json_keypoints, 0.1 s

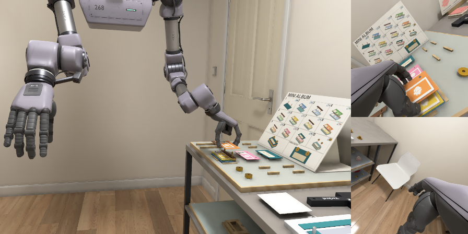R 606 -172 991, 0 0 -100, 100 0 0, 96, tips 15 -12 123, 26 105 124, 5 106 125, -16 106 122, -40 102 103. L 239 433 884, 0 2 -100, -1 -100 -2, 56, tips 15 -11 125, 24 -82 125, 5 -82 125, -12 -42 58, -28 -39 52. Base. Camera 1258 -31 1154, -96 23 -15, 23 97 3
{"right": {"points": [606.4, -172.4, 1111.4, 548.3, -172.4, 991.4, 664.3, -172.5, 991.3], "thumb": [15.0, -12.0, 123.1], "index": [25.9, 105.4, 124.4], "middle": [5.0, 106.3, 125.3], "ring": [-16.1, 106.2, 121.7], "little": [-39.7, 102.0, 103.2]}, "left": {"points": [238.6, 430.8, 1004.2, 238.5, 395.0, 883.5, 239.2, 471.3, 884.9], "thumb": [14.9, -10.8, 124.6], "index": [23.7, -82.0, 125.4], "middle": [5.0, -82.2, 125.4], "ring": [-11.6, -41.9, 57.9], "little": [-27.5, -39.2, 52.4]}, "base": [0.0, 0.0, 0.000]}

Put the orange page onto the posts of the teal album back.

{"right": {"points": [606.5, -172.1, 1111.5, 548.5, -172.1, 991.5, 664.5, -172.1, 991.5]}, "left": {"points": [230.9, 421.8, 996.2, 230.9, 393.0, 875.7, 231.4, 454.6, 876.7], "thumb": [14.9, -18.7, 124.2], "index": [23.7, -78.0, 125.1], "middle": [5.0, -78.9, 125.0], "ring": [-11.4, -41.1, 58.6], "little": [-27.1, -38.5, 53.0]}, "base": [0.1, -0.1, 0.000]}
